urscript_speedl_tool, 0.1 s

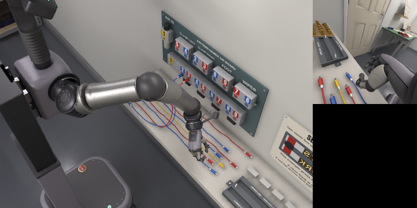R 147 1180 703, 48 85 -21, -42 1 -91, 9, tips 14 24 90, 15 56 91, 5 36 62, -9 34 55. Base. Camera 1269, -3 77 63, 100 4 0

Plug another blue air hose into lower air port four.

speedl(in_tool([-0.052, 0.000, 0.119, -0.12, 0.04, 0.16]), a=5)
rq_move(225)
set_thumb([0.000, 0.000, 0.000])
set_index([0.000, 0.000, 0.000])
set_middle([0.000, 0.000, 0.000])
set_ring([0.000, 0.000, 0.000])
set_base([0.000, 0.000, 0.00])
